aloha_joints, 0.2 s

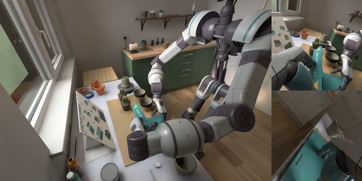R joints 45 35 -67 108 47 -47 -36, 529 51 29, 35 3 -94, -3 100 3, 119, tips 21 -14 152, 30 128 154, 6 130 154. L joints 59 28 -31 57 98 -104 -36, 679 210 192, -68 -28 -68, -37 93 -1, 119, tips 21 14 152, 30 -127 154, 6 -131 155. Torso joints 544. Base. Camera 887 656 760, -26 -80 -55, -94 34 -5
[1.027, 0.482, -0.536, 0.989, 1.702, -1.821, -0.621, 1.00, 0.021, 0.014, 0.152, 0.030, -0.127, 0.154, 0.006, -0.131, 0.155, 0.789, 0.606, -1.172, 1.890, 0.814, -0.823, -0.625, 1.00, 0.021, -0.014, 0.152, 0.030, 0.128, 0.154, 0.006, 0.130, 0.154, 0.544, 0.000, 0.000, 0.000]

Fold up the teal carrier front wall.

[0.970, 0.525, -0.535, 1.095, 1.801, -1.833, -0.634, 1.00, 0.021, 0.013, 0.152, 0.030, -0.129, 0.154, 0.006, -0.130, 0.154, 0.791, 0.597, -1.178, 1.883, 0.787, -0.850, -0.614, 0.90, 0.021, -0.014, 0.152, 0.032, 0.118, 0.157, 0.005, 0.130, 0.154, 0.544, 0.000, 0.000, 0.000]
